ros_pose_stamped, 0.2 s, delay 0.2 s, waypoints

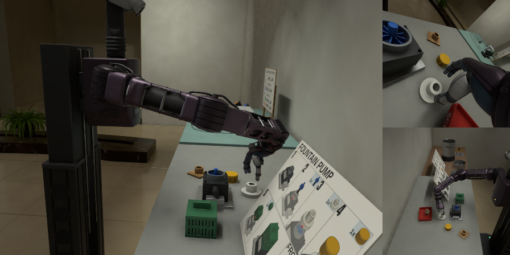R 531 -26 79, 0 1 -100, -33 94 1, 54, tips 12 6 105, 20 72 105, 6 73 105, -8 34 55, -18 32 50. Base. Camera 328 -1035 473, -2 97 -23, 100 2 3
pose: {position: {x: 0.5307, y: -0.0259, z: 0.0789}, orientation: {x: 0.169, y: -0.986, z: -0.004, w: 0.002}}
gripper: {position: 0.0539}
thumb: {thumb_x: 0.0125, thumb_y: 0.0060, thumb_z: 0.1047}
index: {index_x: 0.0200, index_y: 0.0723, index_z: 0.1053}
middle: {middle_x: 0.0058, middle_y: 0.0727, middle_z: 0.1047}
ring: {ring_x: -0.0080, ring_y: 0.0336, ring_z: 0.0551}
little: {little_x: -0.0179, little_y: 0.0324, little_z: 0.0498}
base: {forward: 0.0000, left: 0.0000, turn_left: 0.000}

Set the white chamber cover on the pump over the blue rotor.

pose: {position: {x: 0.5310, y: -0.0265, z: 0.0724}, orientation: {x: 0.168, y: -0.986, z: -0.002, w: -0.001}}
thumb: {thumb_x: 0.0126, thumb_y: 0.0061, thumb_z: 0.1047}
index: {index_x: 0.0204, index_y: 0.0725, index_z: 0.1052}
middle: {middle_x: 0.0057, middle_y: 0.0727, middle_z: 0.1047}
ring: {ring_x: -0.0081, ring_y: 0.0335, ring_z: 0.0552}
little: {little_x: -0.0179, little_y: 0.0324, little_z: 0.0503}
base: {forward: 0.0006, left: 0.0002, turn_left: 0.000}
